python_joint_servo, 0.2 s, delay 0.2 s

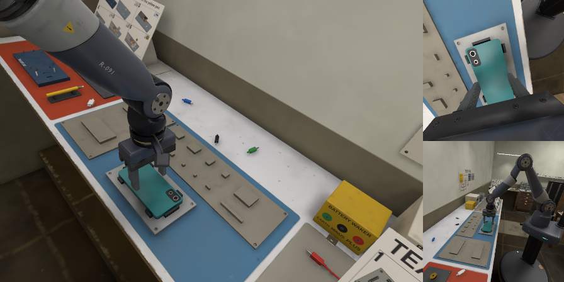R joints 53 46 93 0 41 -85, 326 -351 50, 0 0 -100, -54 84 0, 63. Torso joints 544. Base. Camera -75 -350 522, 72 -24 -65, -20 -97 14
arm.servo_j([0.922, 0.805, 1.619, -0.001, 0.719, -1.491])
arm.gripper.move(0.063)
torso.move(0.544)
base.move(0.000, 0.000, 0.000)

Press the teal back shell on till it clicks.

arm.servo_j([0.918, 0.637, 1.681, -0.001, 0.825, -1.487])
arm.gripper.move(0.085)
